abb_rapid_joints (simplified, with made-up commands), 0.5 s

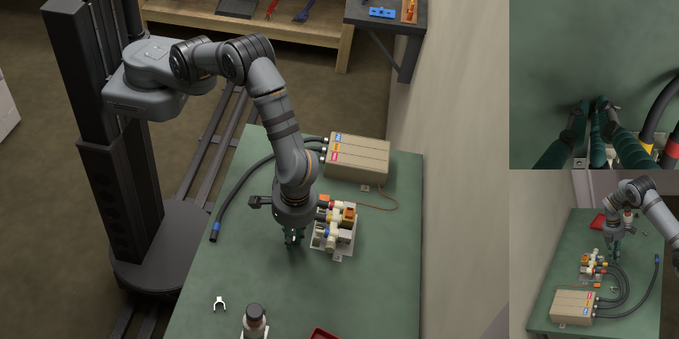R joints 17 26 52 86 -7 53 -112, 531 -310 16, 2 10 -99, -76 64 5, 15. Torso joints 792. Camera 599 -1027 1035, -16 66 -73, 97 24 2
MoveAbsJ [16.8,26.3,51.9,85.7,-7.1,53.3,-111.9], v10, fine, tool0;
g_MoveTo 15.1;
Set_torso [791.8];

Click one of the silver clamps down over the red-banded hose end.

MoveAbsJ [16.2,27.3,47.2,85.5,-8.7,58.7,-102.0], v80, fine, tool0;
g_MoveTo 7.2;
